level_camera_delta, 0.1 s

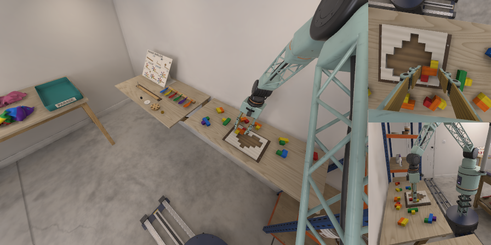R 427 729 611, 0 100 0, -73 0 68, 62. Base. Camera 790, 0 74 68, 100 0 0

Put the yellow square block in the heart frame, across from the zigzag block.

R496481510500503500500 B500500500
